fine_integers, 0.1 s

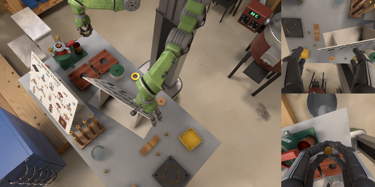R 346 -375 134, 0 0 -100, -97 25 0, 0, tips 19 -3 145, 18 5 145, -18 4 145, -18 -5 146. L 502 331 313, 0 0 -100, 0 -100 0, 126, tips 18 74 147, 18 -74 147, -18 -74 147, -18 74 147. Base. Camera 762 533 1188, -31 -29 -90, -72 70 3
34627,-37529,13386,-19204,24853,-4,0,1915,-316,14509,1842,543,14532,-1842,391,14545,-1842,-474,14553,50233,33135,31347,-31411,1,31,12610,1842,7400,14658,1842,-7407,14654,-1842,-7406,14654,-1842,7407,14654,0,0,0

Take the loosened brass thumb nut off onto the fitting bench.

31327,-38334,10596,-12973,28610,16,4,1869,3158,11722,1842,-4251,10140,-1842,-4296,10058,-1842,4310,10064,50236,33147,31343,-31403,1,24,12610,1842,7401,14657,1842,-7408,14653,-1842,-7408,14653,-1842,7408,14653,1,-15,-2
